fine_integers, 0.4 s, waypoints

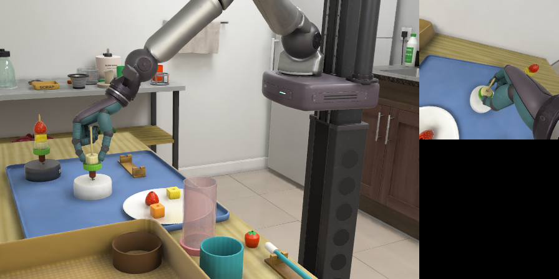R 718 267 93, 6 34 -94, 98 -18 0, 12, tips 15 27 124, 15 65 126, 6 43 67, -10 42 60, -21 41 54. Camera 818 1317 420, -33 -91 -27, -94 33 3
71828,26697,9270,-22176,-18555,-3923,1228,1499,2667,12395,1495,6451,12561,641,4338,6746,-954,4174,6008,-2136,4054,5427

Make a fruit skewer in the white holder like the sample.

71728,26723,9244,-22177,-18567,-3896,963,1497,2767,12395,1495,6351,12561,628,4345,6835,-961,4189,5990,-2104,4055,5419
